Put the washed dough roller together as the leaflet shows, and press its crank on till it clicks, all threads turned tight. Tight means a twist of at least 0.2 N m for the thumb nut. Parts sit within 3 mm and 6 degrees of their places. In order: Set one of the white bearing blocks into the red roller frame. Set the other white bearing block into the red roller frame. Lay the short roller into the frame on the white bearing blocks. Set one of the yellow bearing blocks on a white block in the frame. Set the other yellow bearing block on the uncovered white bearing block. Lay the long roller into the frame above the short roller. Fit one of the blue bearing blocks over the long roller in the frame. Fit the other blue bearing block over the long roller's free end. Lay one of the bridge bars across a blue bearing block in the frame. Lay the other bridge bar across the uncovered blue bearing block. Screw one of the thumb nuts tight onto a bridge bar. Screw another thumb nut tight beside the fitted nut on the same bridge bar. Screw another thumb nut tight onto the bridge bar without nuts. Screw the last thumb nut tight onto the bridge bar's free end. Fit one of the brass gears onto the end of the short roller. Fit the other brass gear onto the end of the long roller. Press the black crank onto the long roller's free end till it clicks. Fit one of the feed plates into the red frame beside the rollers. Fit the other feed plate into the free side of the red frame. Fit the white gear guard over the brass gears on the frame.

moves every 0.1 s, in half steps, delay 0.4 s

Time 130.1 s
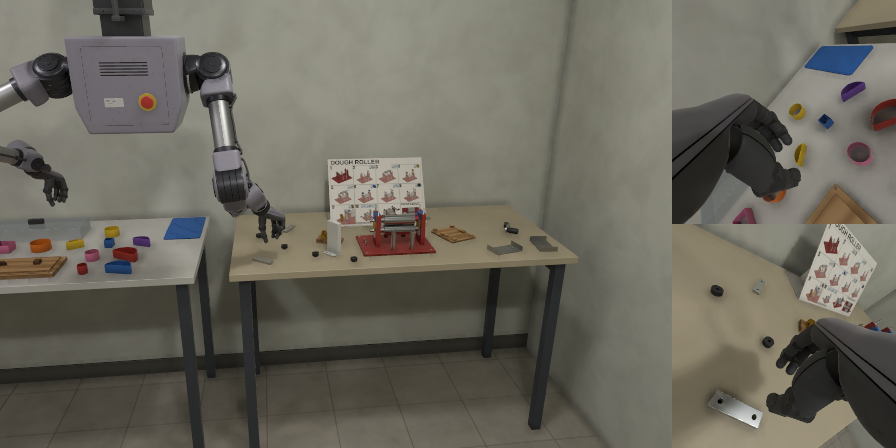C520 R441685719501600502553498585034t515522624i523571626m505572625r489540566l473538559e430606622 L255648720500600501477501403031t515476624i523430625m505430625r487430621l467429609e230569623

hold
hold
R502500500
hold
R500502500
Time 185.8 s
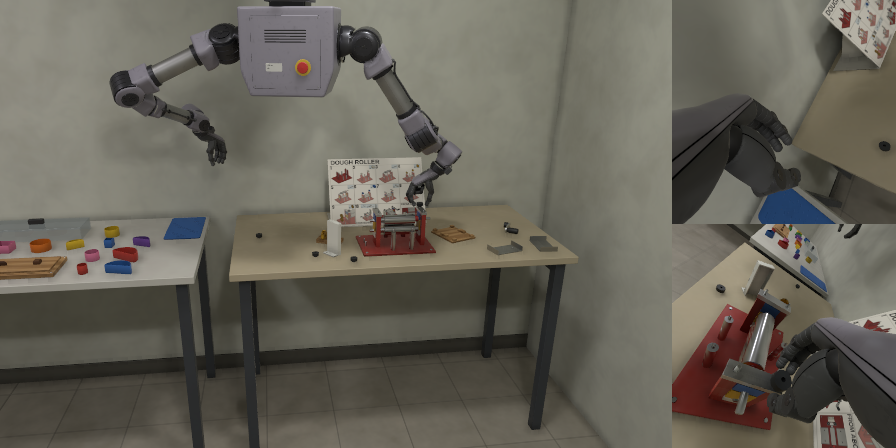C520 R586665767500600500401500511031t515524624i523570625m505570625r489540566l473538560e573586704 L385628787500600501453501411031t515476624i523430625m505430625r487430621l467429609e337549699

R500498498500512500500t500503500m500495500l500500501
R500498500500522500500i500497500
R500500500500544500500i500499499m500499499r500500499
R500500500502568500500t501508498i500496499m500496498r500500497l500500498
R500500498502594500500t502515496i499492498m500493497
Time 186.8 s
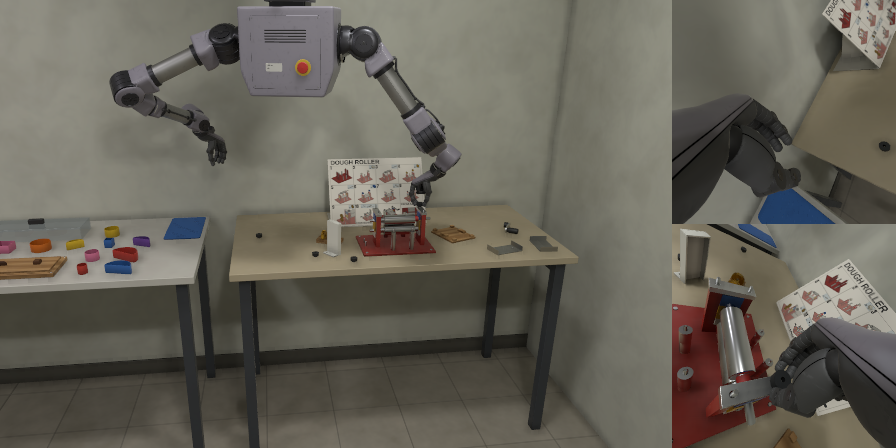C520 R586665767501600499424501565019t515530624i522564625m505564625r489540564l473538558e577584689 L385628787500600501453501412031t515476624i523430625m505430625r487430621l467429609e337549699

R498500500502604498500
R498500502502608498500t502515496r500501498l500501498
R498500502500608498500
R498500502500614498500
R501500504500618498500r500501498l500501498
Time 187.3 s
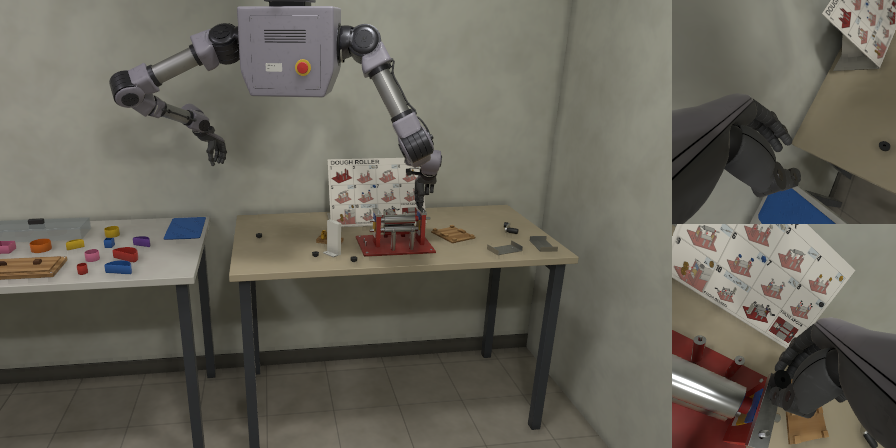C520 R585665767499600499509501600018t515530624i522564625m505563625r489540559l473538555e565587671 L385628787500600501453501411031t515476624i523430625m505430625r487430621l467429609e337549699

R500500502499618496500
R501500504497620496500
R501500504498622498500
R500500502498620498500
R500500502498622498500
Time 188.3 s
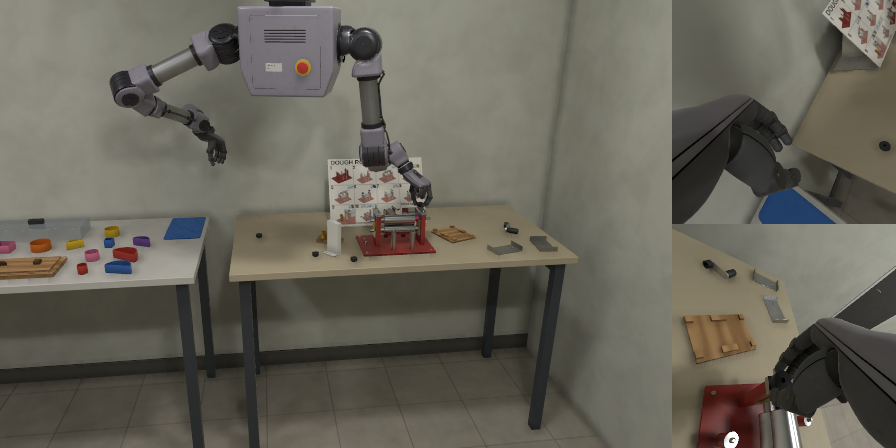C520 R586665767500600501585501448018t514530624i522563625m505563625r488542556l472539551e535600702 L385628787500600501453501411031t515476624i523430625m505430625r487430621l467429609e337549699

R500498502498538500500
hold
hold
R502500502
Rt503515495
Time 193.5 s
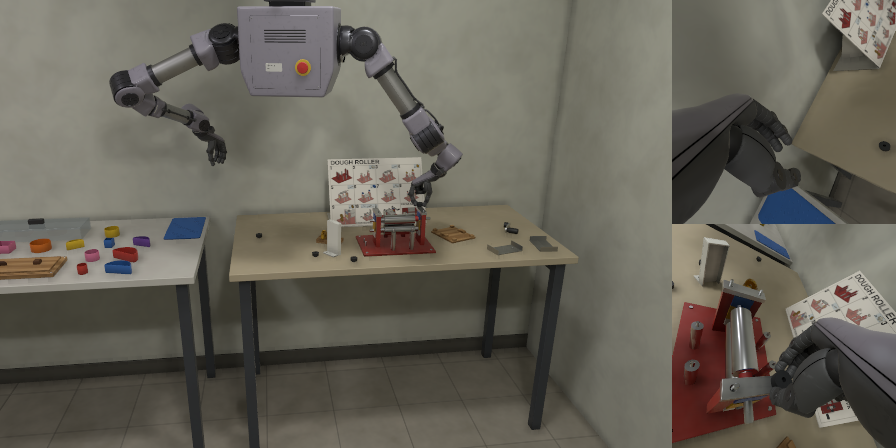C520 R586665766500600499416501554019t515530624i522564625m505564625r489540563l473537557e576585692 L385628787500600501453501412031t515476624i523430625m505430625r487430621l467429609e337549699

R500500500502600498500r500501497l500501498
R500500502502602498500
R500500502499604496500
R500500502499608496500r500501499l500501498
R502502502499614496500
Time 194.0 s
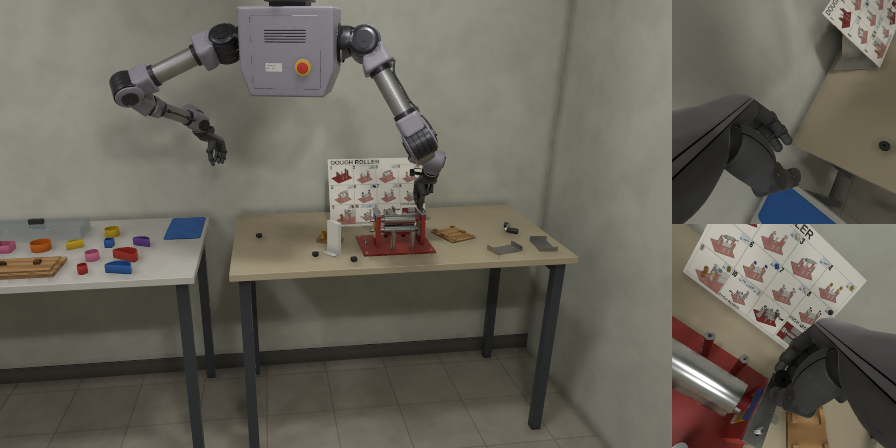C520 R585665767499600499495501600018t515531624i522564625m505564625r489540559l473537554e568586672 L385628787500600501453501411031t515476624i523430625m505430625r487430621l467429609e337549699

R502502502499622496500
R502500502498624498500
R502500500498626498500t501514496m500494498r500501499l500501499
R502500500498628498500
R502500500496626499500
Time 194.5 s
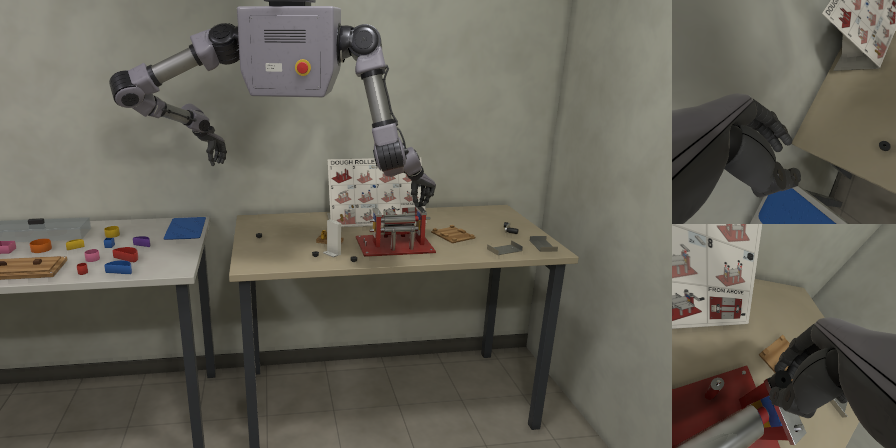C520 R585665767499600500578501562018t515530624i522563625m505563625r488542557l473539551e545596674 L385628787500600501453501411031t515476624i523430625m505430625r487430621l467429609e337549699

R502500500496626499500
R502500500496626499500
R502500498496626501500
R502500498496626501500t503515496i500494498
R500498498496590501500
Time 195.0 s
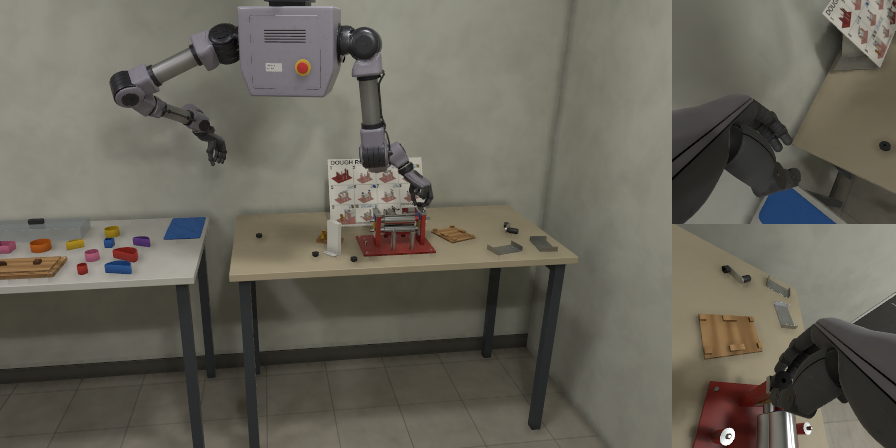C520 R586665767499600501591501458018t514529624i522562625m505563625r488543556l472540550e535601699 L385628787500600501453501411031t515476624i523430625m505430625r487430621l467429609e337549699

R500498500496544501500
hold
R500500500t504511497i500495498m500495498
Rt503508498i500496499m500496499
Rt501504499i500498499m500498499
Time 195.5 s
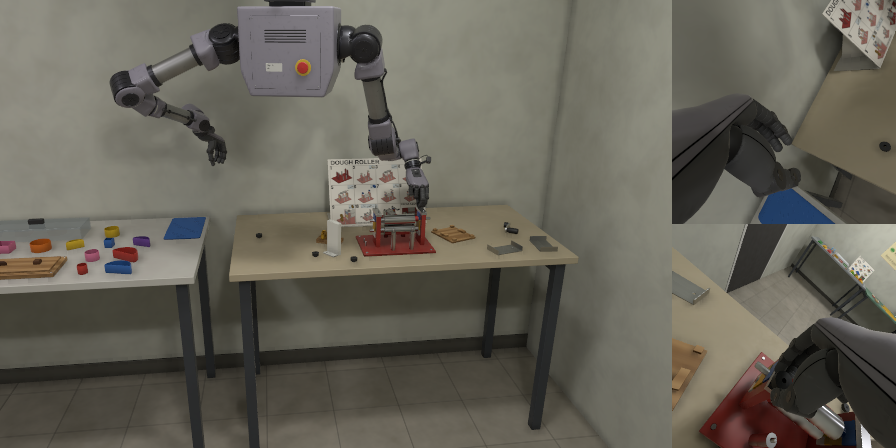C520 R586665767501600500520500402018t513530624i522562625m505564625r488543556l472540550e544595723 L385628787500600501453501411031t515476624i523430625m505430625r487430621l467429609e337549699

R500500500500498502500t499500500i500499500m500501500
R500500500500494502500t499500500i500501500
R500500500500488500500t499500500m500501500
R500500500500466500500t500499500i500501500m500501500
R500500500500438500500t500498500i500502500m500502500
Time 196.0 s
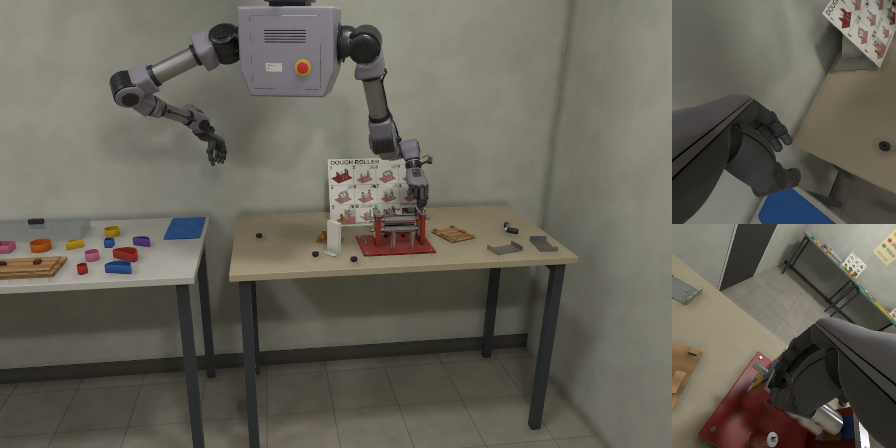C520 R586665767500600499518499402020t514529624i522563625m505564625r488543556l472540550e545594724 L385628787500600501453501411031t515476624i523430625m505430625r487430621l467429609e337549699

R498502498500410500500t500494500i501506500m500506500r500499502l500499501
R496502501502392500500t501494500i501507500r500499505l500499504
R496502499502380500500t501496500r500497506l500499504
R498500498500380500500r500498506l500499505
R498500498500378500500r500499505l500499505
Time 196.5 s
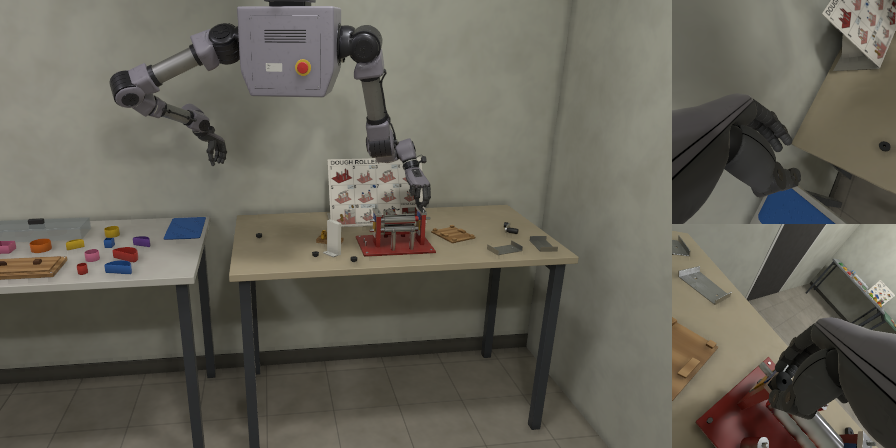C520 R586665767499600499548500412025t514527624i522566625m505567625r488543556l472540550e542596720 L385628787500600501453501411031t515476624i523430625m505430625r487430621l467429609e337549699

R500500500502380500500l500499504
R500500498504380499500r500500502
R497500496504376499500l500500501
R497498496502376502500
R500498498502380502500
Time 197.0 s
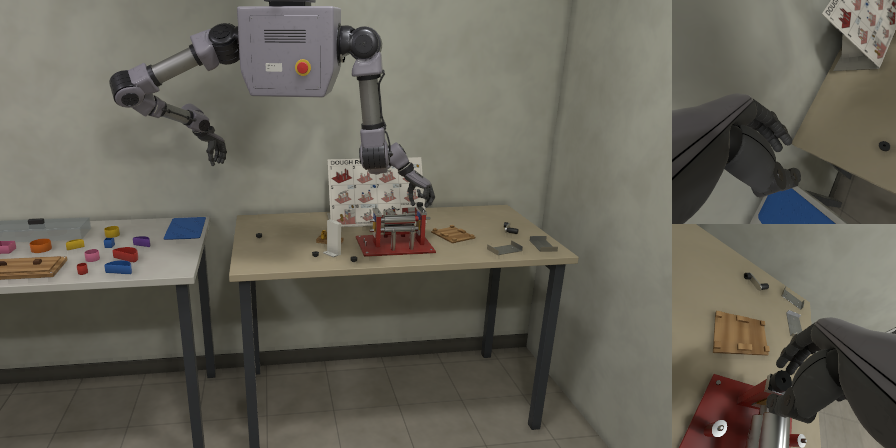C520 R586665767499600498600501496035t515522624i523572625m505572625r489540565l473538558e535601695 L385628787500600501453501412031t515476624i523430625m505430625r487430621l467429609e337549699

R502498500502384502500
R502498498502392502500
R502498500503396504500
R502498500501398504500
R502498500501400504500
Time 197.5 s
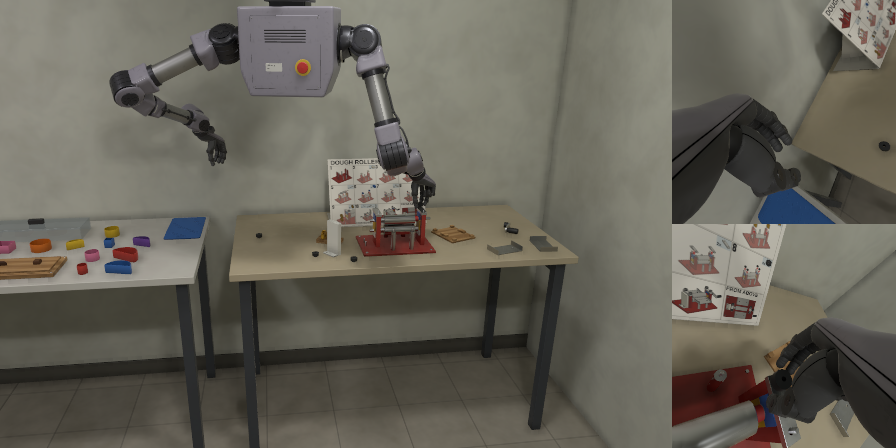C520 R585665767501600498551501586035t515521624i523572625m505572625r489540566l473538559e547595673 L385628787500600501453501412031t515476624i523430625m505430625r487430621l467429609e337549699

R500496502501396504500
R502496500501392504500
R502496502501384504500
R502498502499382504500
R498496502499396504500
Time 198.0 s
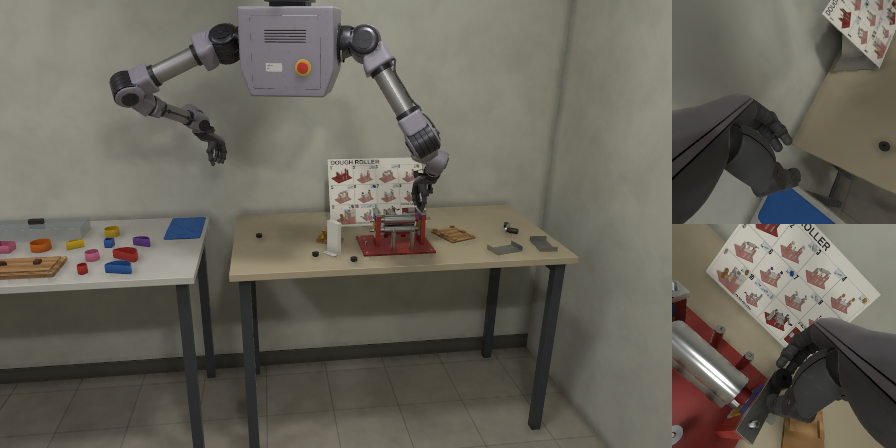C520 R586666766501600499464501593035t515521624i523572625m505572625r489540566l473538559e570585674 L385628787500600501453501411031t515476624i523430625m505430625r487430621l467429609e337549699

R498496502499420504500
R498498500498452502500
hold
hold
R502500498498500500500
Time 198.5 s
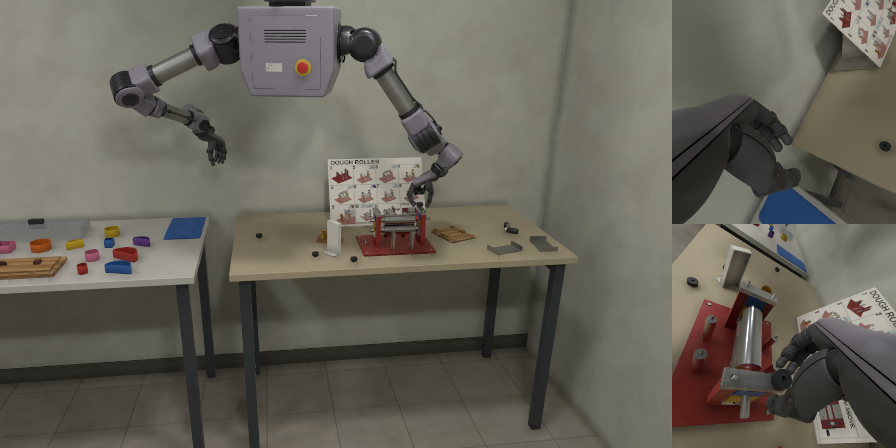C520 R586665767500600501403500526035t515521624i523572625m505572625r489540566l473538559e575585696 L385628787500600501453501411031t515476624i523430625m505430625r487430621l467429609e337549699

R500500500m500499500
Rt500504500i500496500m500496500
Rt500507500i499493500m500495500
R500498500500502498500i500496500m500495500
Ri500495500m500495500
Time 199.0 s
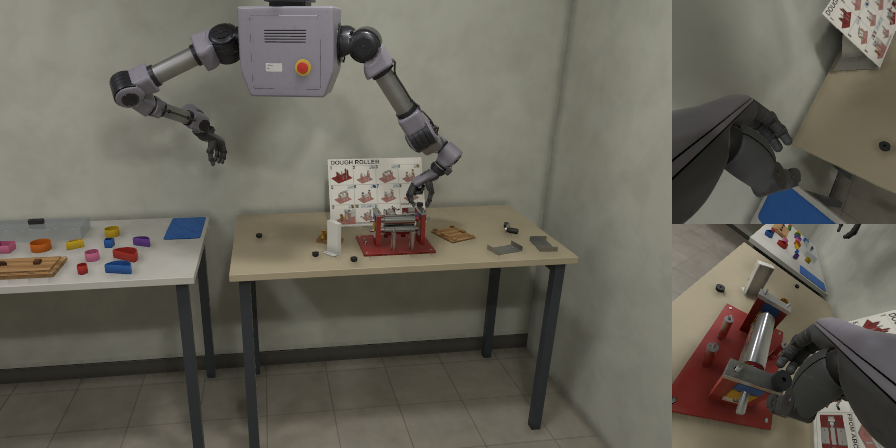C520 R586665766500600500401500512035t515521624i523572625m505572625r489540566l473538559e573586703 L385628787500600501453501411031t515476624i523430625m505430625r487430621l467429609e337549699

R502500500498504500500t500503500i500496500m500496500
R502500500498504500500t500503500m500499500
R502500500500512500500t501503499i500499499m500497498
R500500500500522500500t501509497i500495498m500494497r500500497l500500498
R500500500500542500500t502515495i499492497m500491496
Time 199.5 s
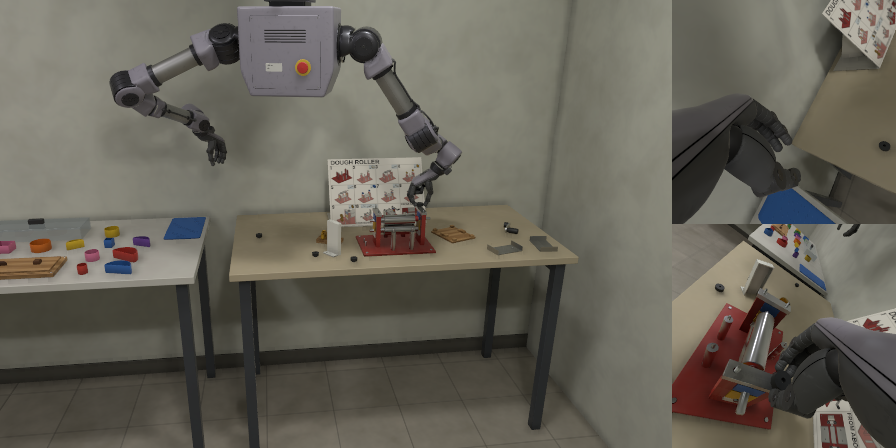C520 R586665766500600500401500513022t515528624i522565625m505565626r489540566l473538559e573586703 L385628787500600501453501411031t515476624i523430625m505430625r487430621l467429609e337549699

R500500500500566498500r500500497l500500497
R500500498502590498500r500500497
R500500500502606498500l500500498
R500500498502612500500t501513496r500500497l500500498
R500500500502608500500r500501497l500500498
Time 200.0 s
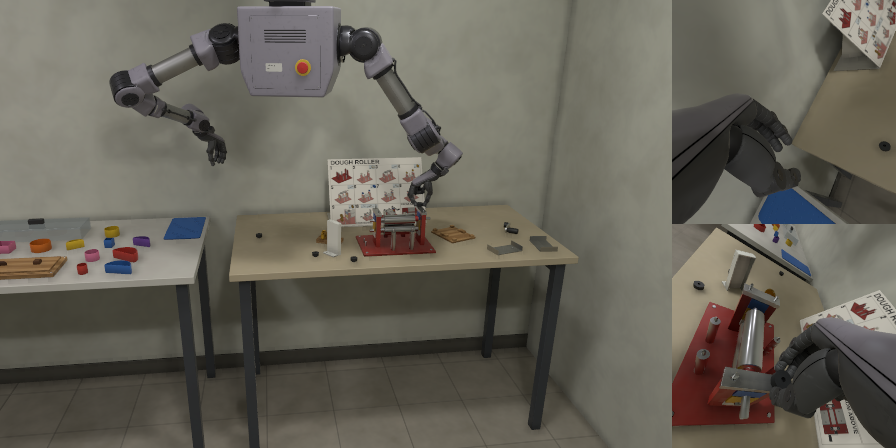C520 R586665767500600499406501535018t515531623i522564625m505564625r489540563l473538557e575586699 L385628787500600501453501412031t515476624i523430625m505430625r487430621l467429609e337549699

R500500500502606498500
R500500500504606497500i499492498r500501498l500501498
R500500502504604497500
R500500502501604496500
R500500502499608496500m500492498r500501499l500501499
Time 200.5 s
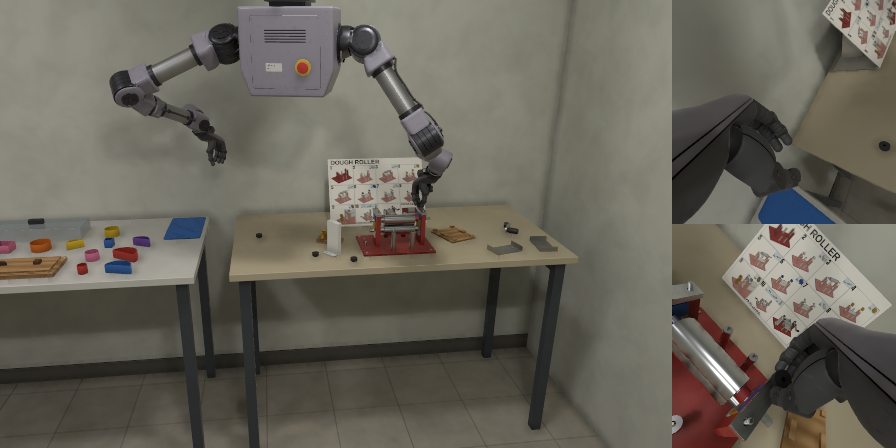C520 R586665767500600498470502595018t515531623i522564625m505564625r488541558l473538554e573584676 L385628787500600501453501411031t515476624i523430625m505430625r487430621l467429609e337549699

R500500502499612496500
R502500502499616496500
R502500502499618496500
R502500502499618496500
R502500502498622498500
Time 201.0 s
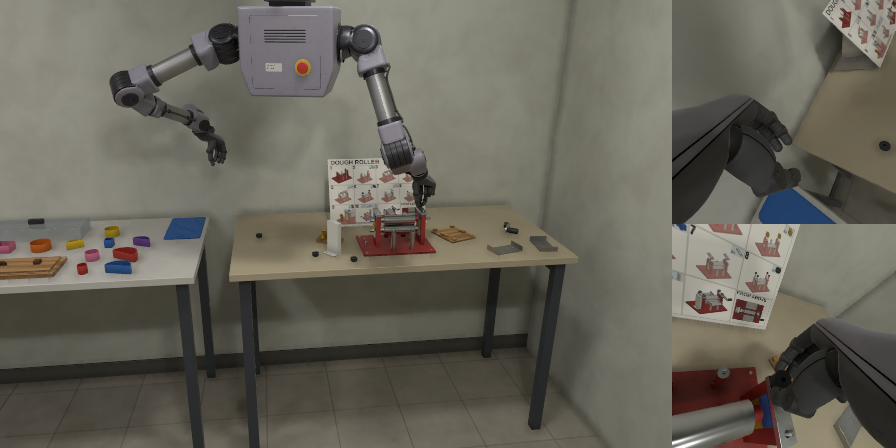C520 R585665767499600499559501581018t515531623i522564625m505564625r488542557l472539552e551594671 L385628787500600501453501411031t515476624i523430625m505430625r487430621l467429609e337549699

R502500502498620498500
R502500500498622498500
R502500500498620498500t503515496i500495498r500501499l500501499
R502500500496620501500
R502500500496618501500
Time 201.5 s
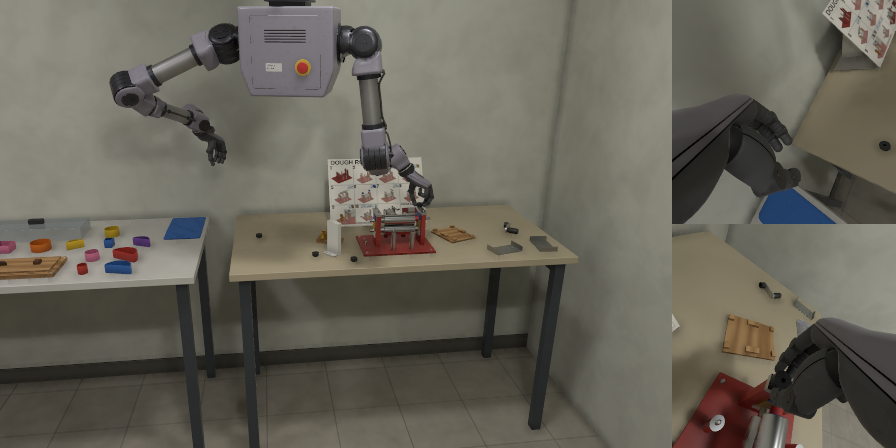C520 R586665767500600501600500490018t514530623i522563625m505563625r488542556l472539552e535600691 L385628787500600501453501411031t515476624i523430625m505430625r487430621l467429609e337549699

R502500500498598500500
R502498500498574500500
R502498500498542502500
hold
hold
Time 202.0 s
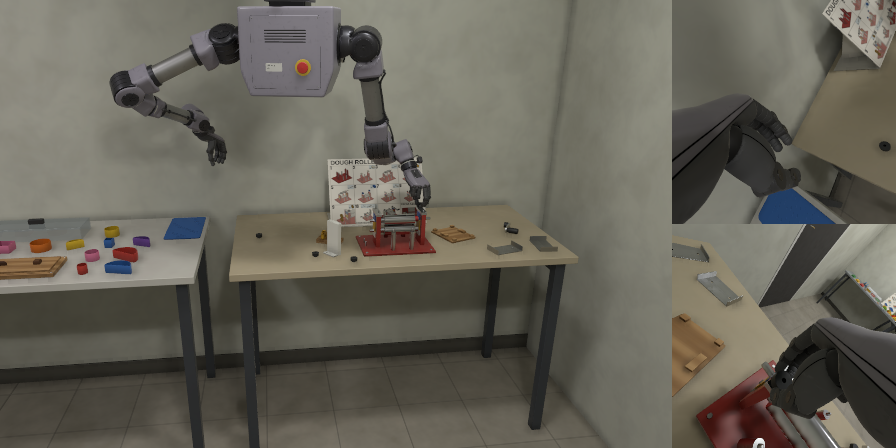C520 R586665767501600500543500410018t514530623i522563624m505563625r488543555l472540551e540597717 L385628787500600501453501411031t515476624i523430625m505430625r487430621l467429609e337549699

hold
Rt502508498i500497499m500496498
R502500500500498500500t500501500i500499500m500499500
R502500500500492500500t500499500i500501500m500501500
R500500500500484500500
R500500500500458500500t500499500i500501500m500501500
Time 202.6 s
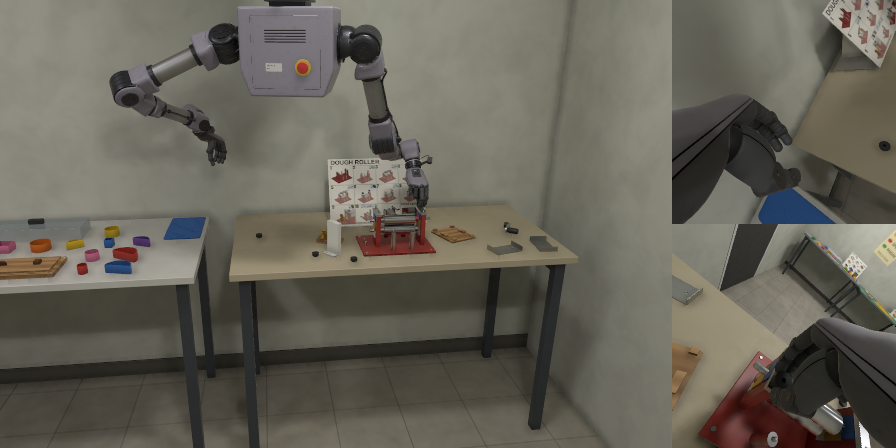C520 R586665767500600499519499402018t514530624i522563624m505564625r488543555l472540551e544594724 L385628787500600501453501411031t515476624i523430625m505430625r487430621l467429609e337549699

R500502500500430500500i500501500m500501500
R496502499500404500500t500496500i500504500m500504500
R496502501500388500500t501494500i501506501m500506500r500498504l500498504
R496502499500382500500r500497506l501497505
R498500498500378500500r500498507l501498506
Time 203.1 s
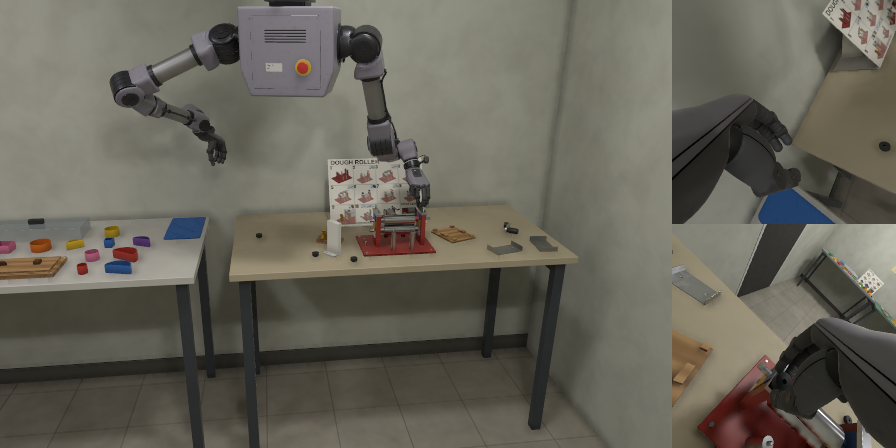C520 R587665767500600499539499408023t514528624i522565624m505566626r488543555l472540551e543596722 L385628787500600501453501411031t515476624i523430625m505430625r487430621l467429609e337549699

R498500498500380500500i500502500r500499506l500499505
R498500498502380500500r500500504
R498500498502376502500
R497500496502376502500r500500501
R500498498502378502500
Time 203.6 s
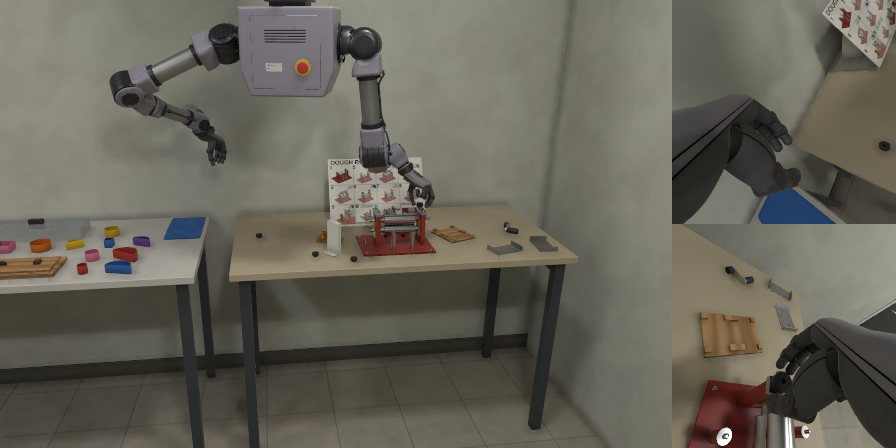C520 R586665767500600499598500482034t515522624i523571625m505572626r489540562l473537557e535601699 L385628787500600501453501412031t515476624i523430625m505430625r487430621l467429609e337549699

R500498498502382502500r500500501
R500498498502384502500
R500498498503394504500
R502498500501398504500
R502498500501398504500
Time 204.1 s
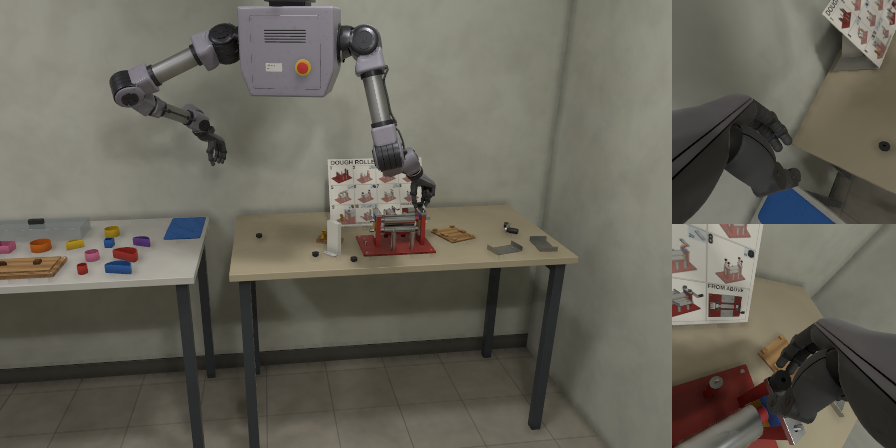C520 R585665767501600498563501578035t515521624i523572625m505572626r489540566l473537559e544596675 L385628787500600501453501412031t515476624i523430625m505430625r487430621l467429609e337549699

R502498500501398504500
R500498500501392504500
R500498500499390504500
R500496502499386504500
R500496502499384504500
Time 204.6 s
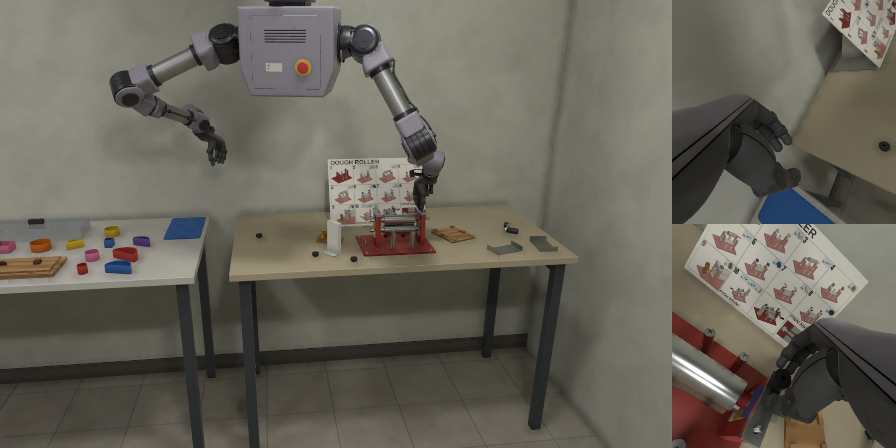C520 R586666766501600499476501597035t515521624i523572625m505572626r489540566l473537559e567586672 L385628787500600501453501411031t515476624i523430625m505430625r487430621l467429609e337549699

R500496502499402504500
R498498502499430504500
R500500500498460502500
R498498500
hold
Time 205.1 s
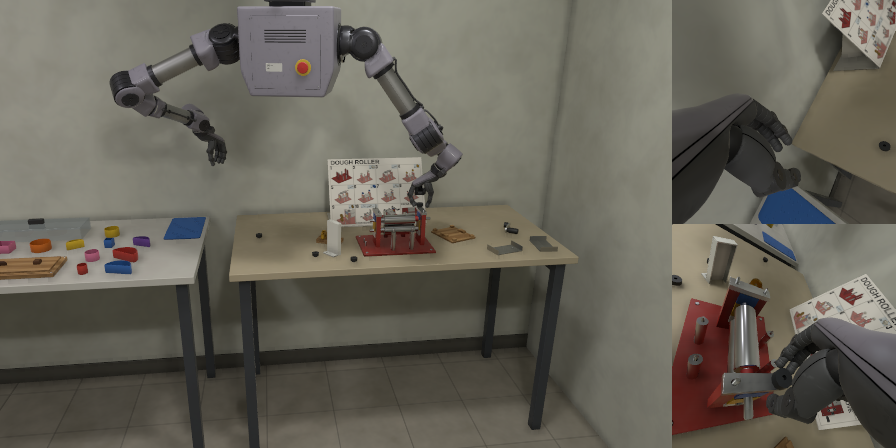C520 R586665767501600500406501535035t515521624i523572625m505572626r489540566l473537559e576585693 L385628787500600501453501411031t515476624i523430625m505430625r487430621l467429609e337549699

hold
Rt500501500i500498500m500497499
R500502500500502500500t500504500i500495500m500494499
Rt500508501i499492500m500491500
R500500500500504500500t500510500i500495500m500496500
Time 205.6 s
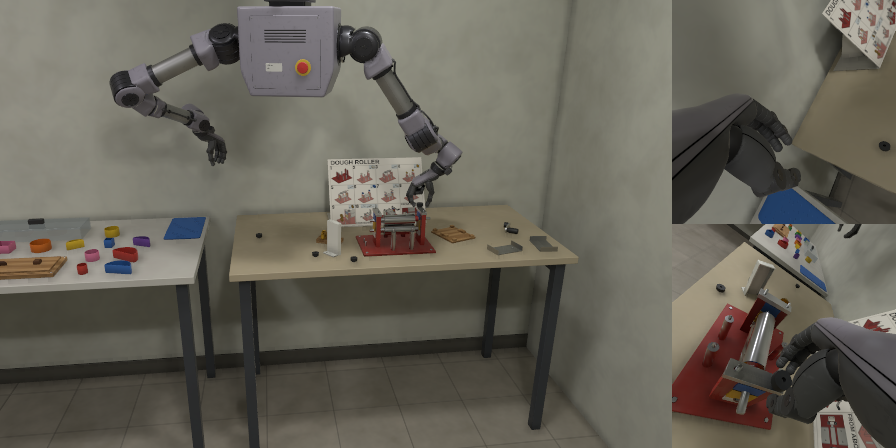C520 R586665766500600500401500512035t515521624i523572625m505572626r489540566l473537559e573586704 L385628787500600501453501411031t515476624i523430625m505430625r487430621l467429609e337549699

R500500500500504500500t500504500i500495500m500501500
R500500500500506500500t500500499i500499500m500499500
R500500500500514500500t502515495i499491497m500490496r500500498l500500499
R500500500500528500500t503529489i499485495m500484494r500500497l500500497
R500500500500550498500t503526491i499487496m500487495r500500497
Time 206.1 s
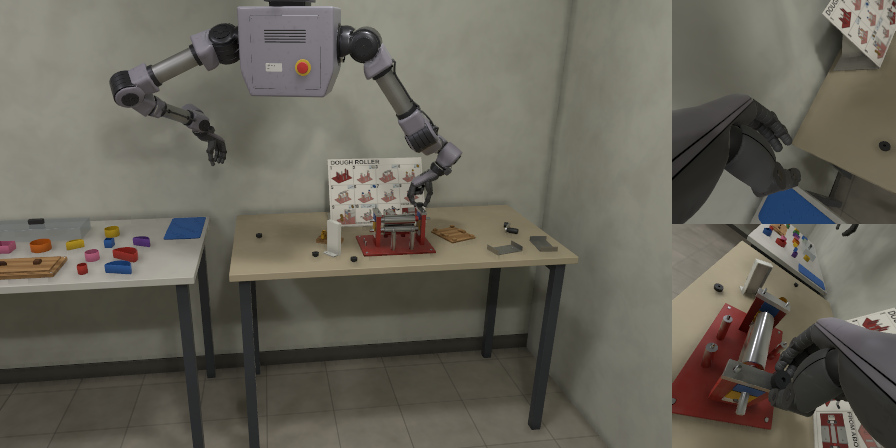C520 R586665767500600500401500514022t515529625i522565626m505566626r489540566l473537559e573586703 L385628787500600501453501411031t515476624i523430625m505430625r487430621l467429609e337549699

R500500500500572498500t504529489i499485495m500486494r500500497l500500498
R500500500500594500500t504530487m500485493r500500497l500500498
R500500500502608500500t505531486i499484494m500484493r500500497l500500498
R500500500502610498500t505532485i499483493m500483492r500500497l500500498
R500500500502606498500t505530487i499483494m500484493r500501497l500501498
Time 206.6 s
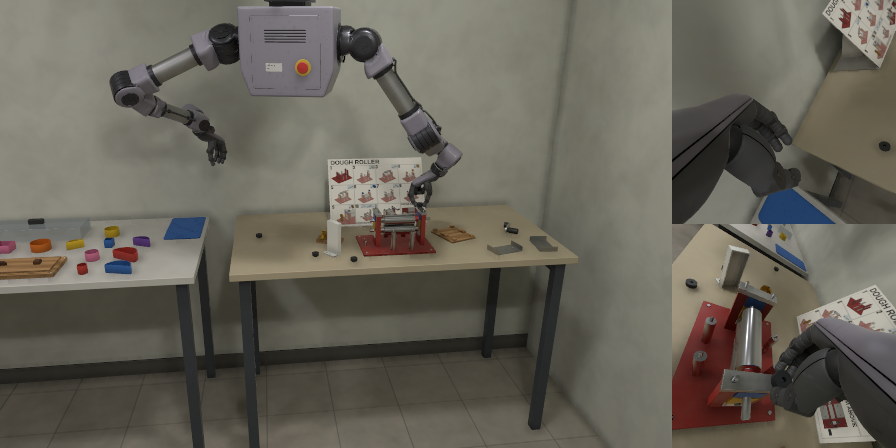C520 R586665766501600499408501540017t514531624i522563625m505564625r489540563l473537556e575586697 L385628787500600501453501412031t515476624i523430625m505430625r487430621l467429609e337549699

R500500502502604498500t505528488i499484494m500485493r500501497l500501498
R500500502502602498500t504527489i499485495m500486494
R500500502502602498500t504525490i499486495m500487494r500501498l500501499
R500500502501602496500m500487495l500501499
R500500502499608496500t503524491i499487496m500488495r500501499
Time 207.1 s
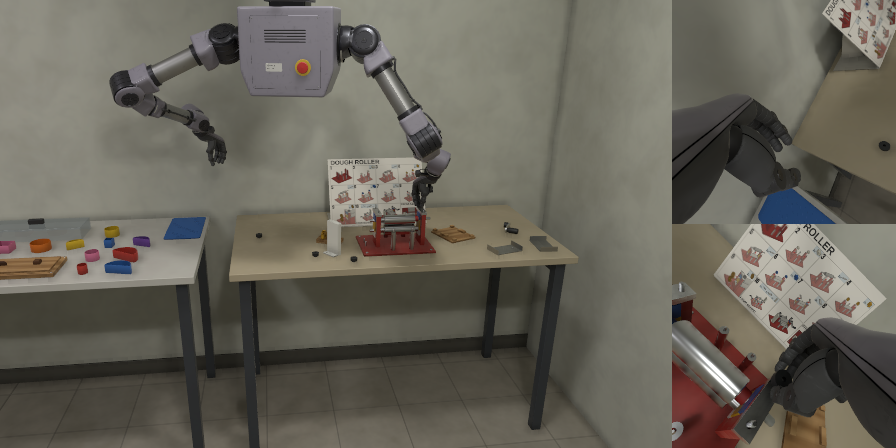C520 R585665766500600498476502597017t514532624i522564625m505564625r488541558l473538553e572585675 L385628787500600501453501411031t515476624i523430625m505430625r487430621l467429609e337549699

R500500502499612496500t503523491r500501500l500501499
R502500502499616496500
R502500502499618496500
R502500502497618496500
R502500502497620496500
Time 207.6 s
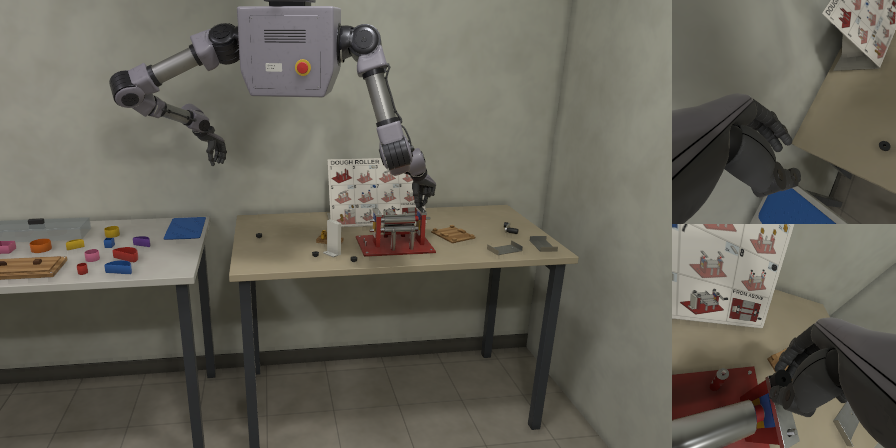C520 R585665767499600499563501578017t515531624i522564625m505564625r488542556l472539551e550594672 L385628787500600501453501411031t515476624i523430625m505430625r487430621l467429609e337549699

R502500502498622498500
R504500499498618498500
R504500499496620501500
R502500500496620501500
R502498500496614501500t505525491
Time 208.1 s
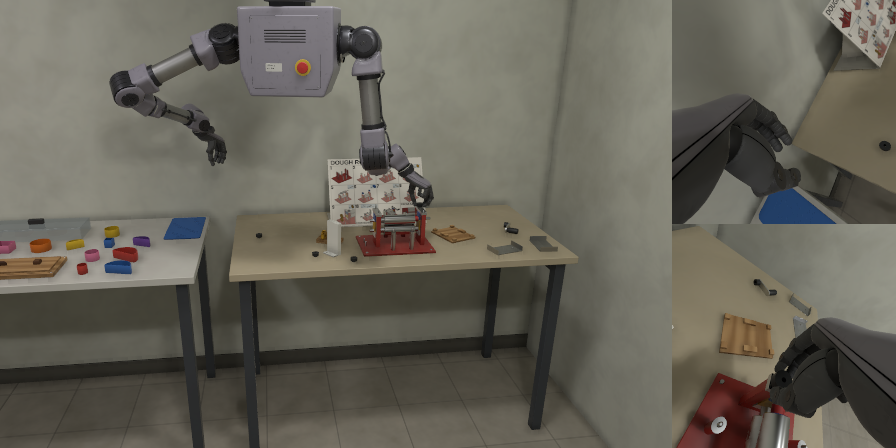C520 R586666767500600501599500485017t514531624i522563625m505563625r488543556l472540551e535601692 L385628787500600501453501411031t515476624i523430625m505430625r487430621l467429609e337549699

R502498498496592501500
R500498498496566501500
R500498498498538502500
R500498498498514502500
Rt508524491i499490496
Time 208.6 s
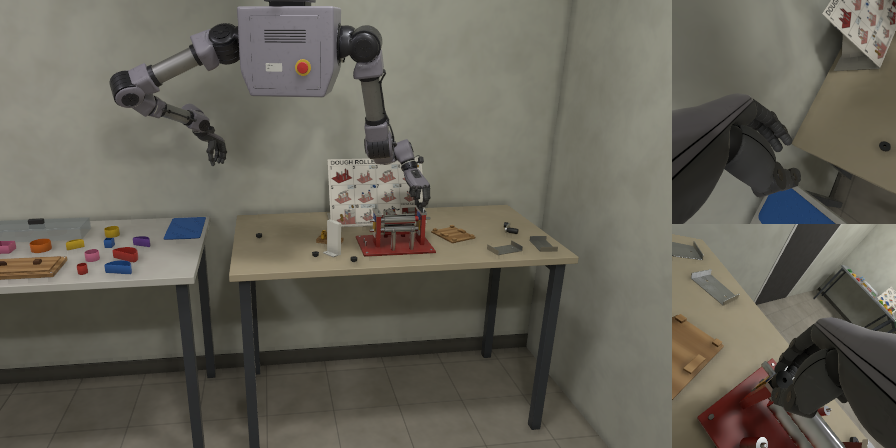C520 R586666767501600501540500409017t512531624i522562625m505564625r488543556l472540551e540597718 L385628787500600501453501411031t515476624i523430625m505430625r487430621l467429609e337549699

hold
Rt506517495i499493498m500491497
Rt502505499i500498500m500497499
R498500500500500500500t499500500i500501500m500501500
R500500500500498500500t500499500
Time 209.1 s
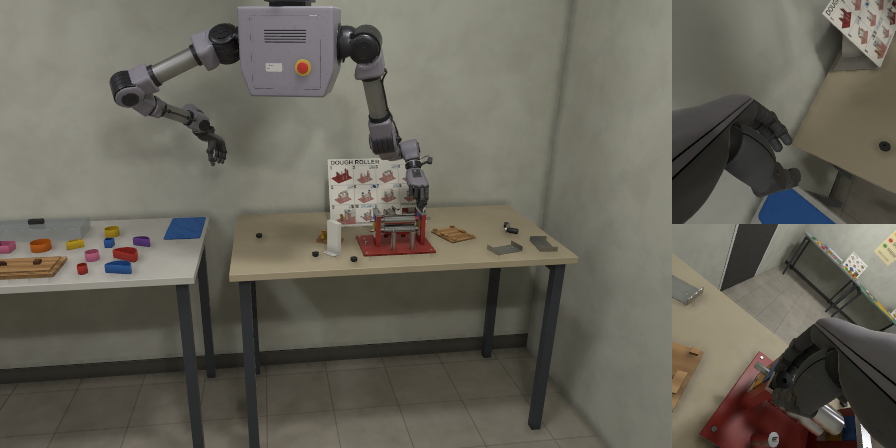C520 R586666767501600499519499402017t512530624i522562625m505564625r488543556l472540551e544594724 L385628787500600501453501411031t515476624i523430625m505430625r487430621l467429609e337549699

R500500500500494500500i500501500m500501500
R500500500500486500500t501500500m500501500
R498500500500470500500t500497500i500503500m500503500
R498500500500438500500t502493500i501507500m500507500r500499503l500499503
R498502500500406500500i501507500r500497506l500499504
R496502499500390500500t503497500m500503500r500497507l500499504
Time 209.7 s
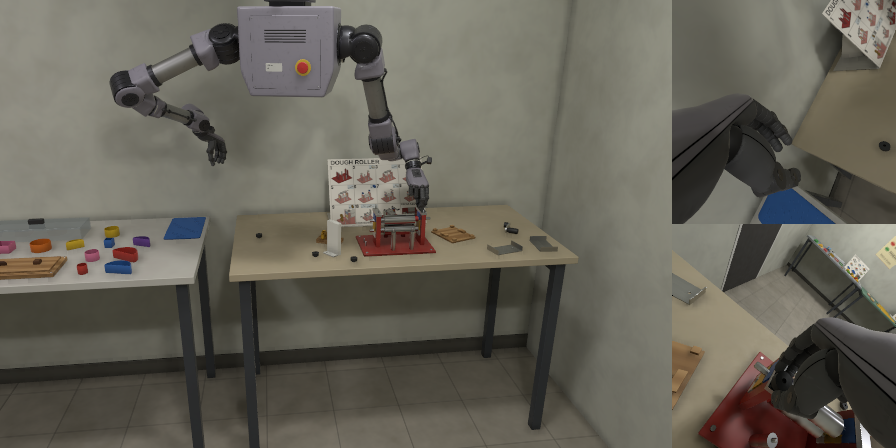C520 R586665767500600499522499402022t511528624i522564625m505565625r488543556l472540551e544594724 L385628787500600501453501412031t515476624i523430625m505430625r487430621l467429609e337549699

R498500498500394500500r500499506l500499505
R498500500500412500500r500500504
R500500500500436500500l500499503
R498500502502464500500
R500500500r500500501
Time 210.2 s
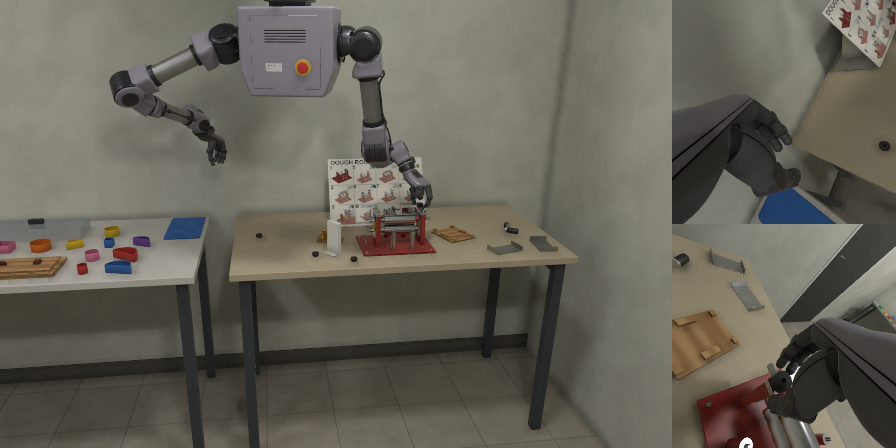C520 R586665767500600499579499438035t514522624i523571625m505572625r489540563l473539555e537599712 L385628787500600501453501411031t515476624i523430625m505430625r487430621l467429609e337549699

hold
hold
Rt500501500i500499500m500498500
R500498500t500505500i500495500m500494500
R500498500502502500500t500508500i499492500m500491500
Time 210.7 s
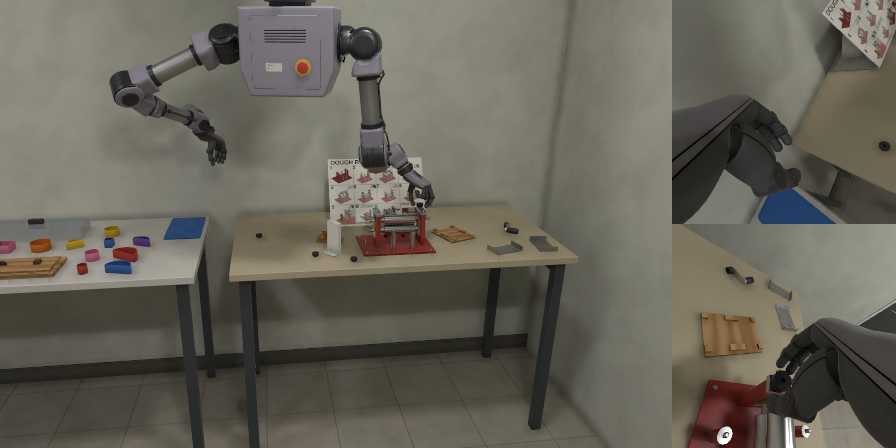C520 R586665767500600499596500472035t515522624i523572625m505572625r489540566l473537559e534601699 L385628787500600501453501412031t515476624i523430625m505430625r487430621l467429609e337549699

Rt500510500i499490500
R500500500500504500500t500506500i500495500m500495500
R500500502500504500500t501499500i500499500m500499500
R498500500500508500500t502516495i499492497m500491496r500500498l500500499
R496500501500512500500t504532487i499484494m500484492r500500497l500500498
R496500503500524500500t506542479i498479491m500479489r500500497l500500497
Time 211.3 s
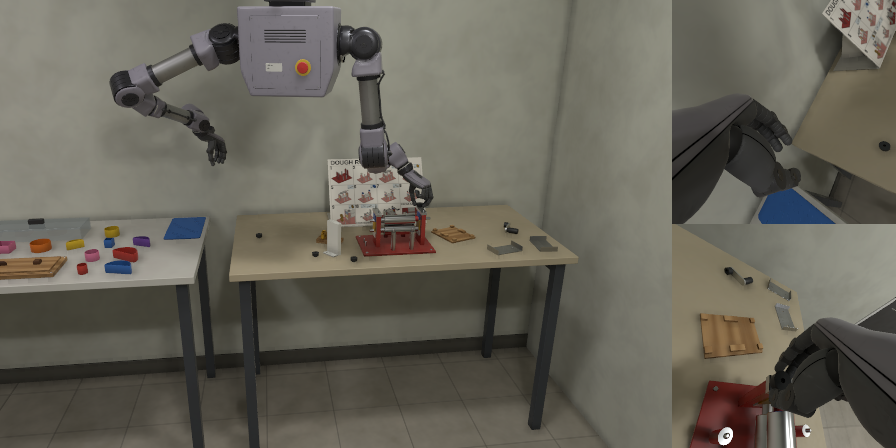C520 R586665767500600500596500471020t514529625i522564626m505564626r489540566l473537559e534601699 L385628787500600501453501411031t515476624i523430625m505430625r487430621l467429609e337549699

R498500500500536500500i498479491m500479489r500500497
R498500500500552500500i498477490m500477488r500500497l500500498
R496500501500568502500t509539481i498479492m500477489r500500497l500500498
R496500503500592502500t510536482i498480492m500479489r500500497l500500498
R498500502498606502500t510534484i499482493m500480490r500501497l500501498
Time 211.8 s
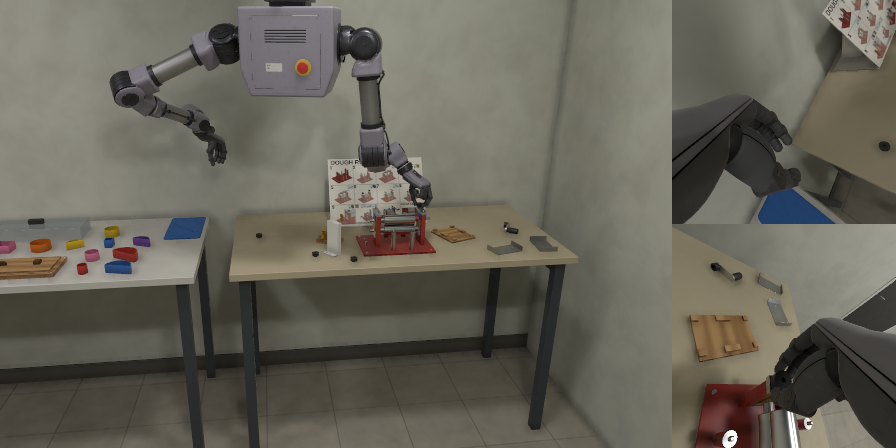C520 R586665768501600500591499459017t513531624i522562625m505563625r489540563l473537557e534601702 L385628787500600501453501411031t515476624i523430625m505430625r487430621l467429609e337549699

R496500503498596502500t511531487i499484494m500482492l500501498
R494500501498572502500t511528489i499486495m500482492r500501498l500501498
R490500499500540502500t509526490i499488496m500479491r500501498
Rt504523491i499489496l500501499
Rt502522491r500501499
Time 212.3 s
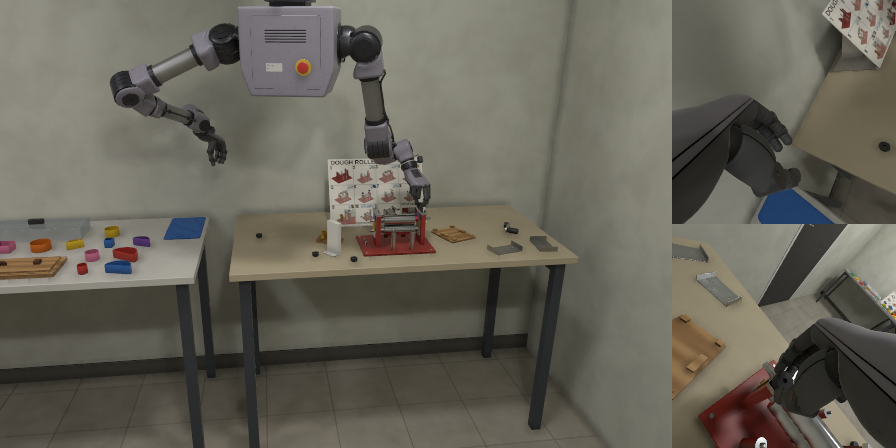C520 R587665768501600500542500409016t511532623i522561625m505566626r488541558l473538553e540597718 L385628787500600501453501411031t515476624i523430625m505430625r487430621l467429609e337549699

R488502502l500501499
Rt501517494i499492497m500484494
Rt500506498i500497499m500494498
R488502502500500502500t500499500i500501500m500500499l500499501
R490502501500498502500m500501500
R490502501500496502500t500499500
R494502499500486502500i500499500
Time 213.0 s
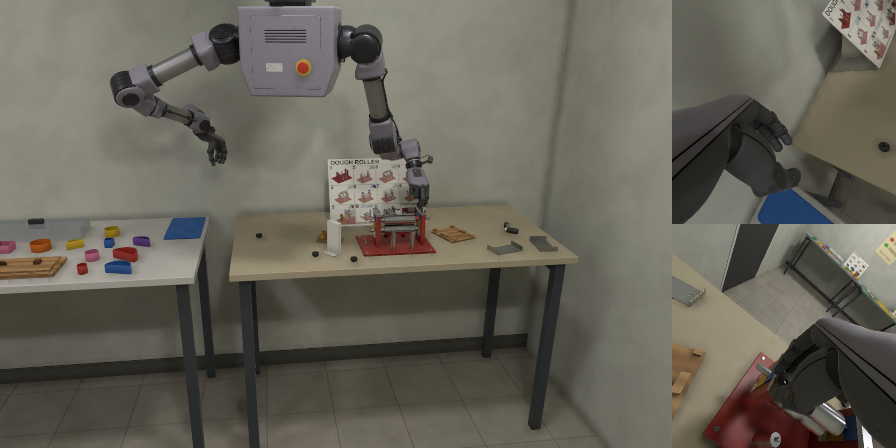C520 R587665768501600500519500402015t517533623i522560625m505566626r488543556l472540551e544594725 L385628787500600501453501412031t515476624i523430625m505430625r487430621l467429609e337549699

R494502499500472502500t500497500i500501500m500502500
R494502499500436502500t499492500i501506499m500505499r500499503l500500502
R495502497500404500500t498489500i501509499m500506498r500498506l500499505
R497502494500404498500t498493501i501508499m500503499r500497507
R500500498500428498500t499498501i500503501m500499500r500499506l500499504
